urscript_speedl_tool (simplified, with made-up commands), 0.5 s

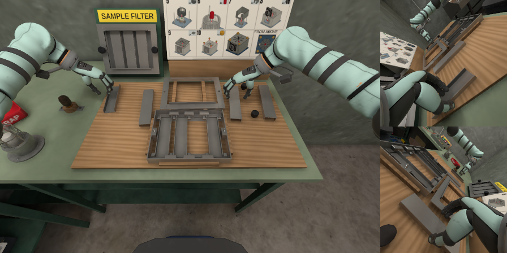R 169 374 428, 0 100 0, -99 0 11, 49, tips 13 9 104, 18 70 105, 3 70 105. L -322 373 450, 0 100 0, -99 0 -15, 21, tips 13 -23 105, 18 -57 105, 3 -57 105. Base. Head 0 40. Camera 423, 0 79 61, 100 0 0

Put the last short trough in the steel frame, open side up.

right: speedl(in_tool([0.000, 0.000, 0.000, 0.00, 0.00, 0.00]), a=5)
right: rq_move(100)
right: set_thumb([0.000, 0.000, 0.000])
right: set_index([0.000, 0.000, 0.000])
right: set_middle([0.000, 0.000, 0.000])
left: speedl(in_tool([0.001, 0.000, 0.003, 0.00, 0.00, 0.00]), a=5)
left: rq_move(187)
left: set_thumb([0.000, 0.000, 0.000])
left: set_index([0.000, 0.000, 0.000])
left: set_middle([0.000, 0.000, 0.000])
set_base([0.000, 0.000, 0.000])
set_head([0.00, 0.00])
